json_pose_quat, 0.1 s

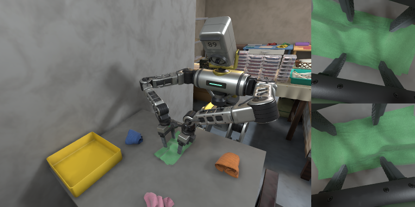R 407 -123 22, -2 18 -98, 100 8 0, 80. L 400 -30 21, 2 -19 -98, -100 -8 0, 80. Base. Camera 943 330 637, -63 -63 -45, -68 73 -8
{"right": {"position": [0.407, -0.123, 0.022], "rotation": [0.068, -0.677, -0.731, -0.061], "gripper": 0.080}, "left": {"position": [0.400, -0.030, 0.021], "rotation": [0.066, 0.731, -0.675, 0.071], "gripper": 0.080}, "base": [0.000, 0.000, 0.000]}

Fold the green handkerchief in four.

{"right": {"position": [0.407, -0.123, 0.017]}, "left": {"position": [0.400, -0.030, 0.017]}}
